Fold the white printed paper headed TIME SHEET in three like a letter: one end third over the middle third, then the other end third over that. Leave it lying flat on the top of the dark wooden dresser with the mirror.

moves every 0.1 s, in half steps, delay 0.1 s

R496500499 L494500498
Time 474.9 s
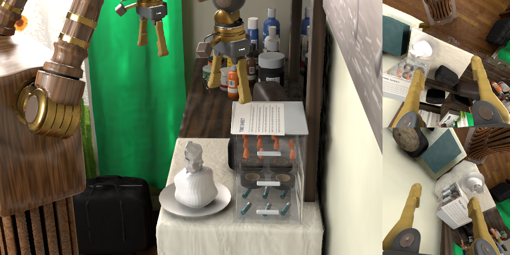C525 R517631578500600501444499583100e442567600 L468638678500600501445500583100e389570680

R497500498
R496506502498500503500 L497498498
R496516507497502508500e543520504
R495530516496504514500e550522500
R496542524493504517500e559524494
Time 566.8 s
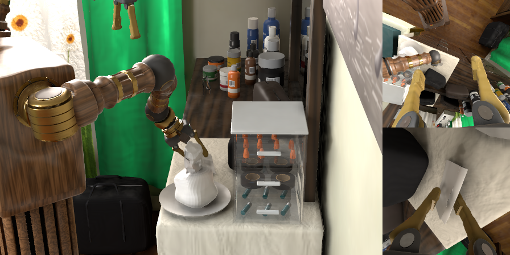C525 R499734696552585507416552488026e470637632 L447632703500600500445500583100e368564693

R474504492494500546500
R458494491496500536500e514540485
R449476490497500522500
R451458491
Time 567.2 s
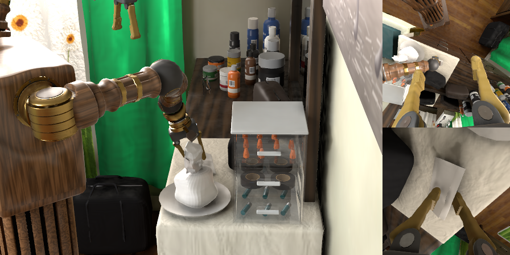C525 R494734695531595504406531487026e475639628 L448632703500600500445500583100e368563694

R467460492
hold
hold
hold
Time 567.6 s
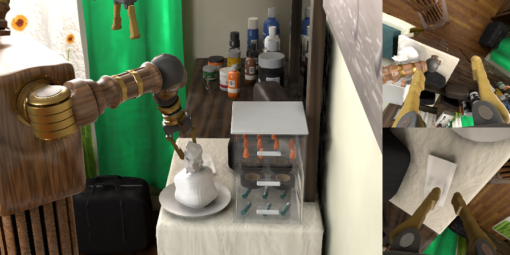C525 R491729695529595504405530487026e475635627 L448633703500600500445500583100e369563694

hold
hold
R491470496501500496540
R483444496502500494540
R479418496502500489540
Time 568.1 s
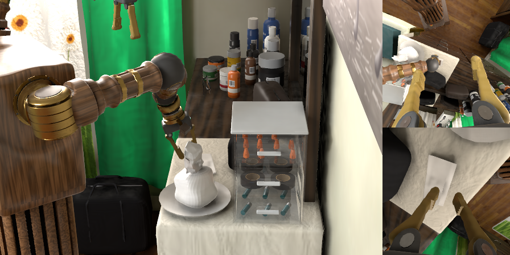C525 R490726695531595504406531487049e475631627 L448632703500600500445500583100e369563694

R477412495502500489540e494460498
R480418494502500489531e494466498
R483432496501500491500e496482499
R488456497e495496504 L497498498
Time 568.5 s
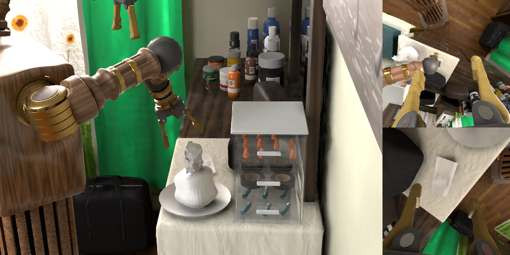C525 R487711695537593506408537488100e474621625 L448632703500600500445500583100e369563694

hold
hold
hold
hold
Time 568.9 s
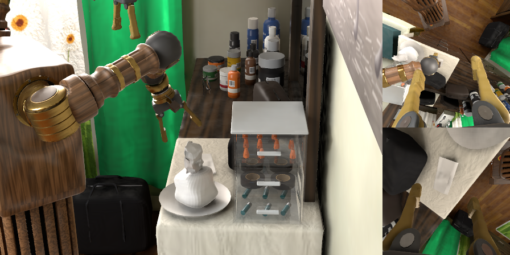C525 R486710694537593505408538487100e474619625 L447633703500600500445500583100e368563694

hold
hold
hold
hold
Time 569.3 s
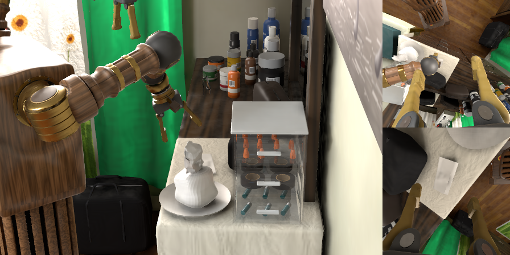C525 R486710694537593505408538487100e474619625 L447632703500600500445500583100e368563694

hold
hold
hold
hold
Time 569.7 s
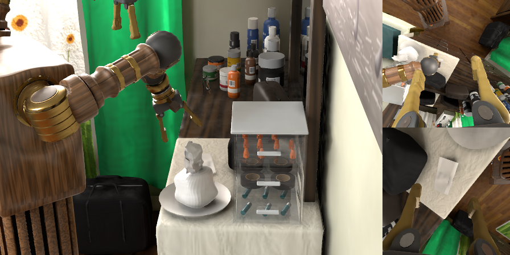C525 R486710694537593505408538487100e474619625 L447632703500600500445500583100e368563694

done
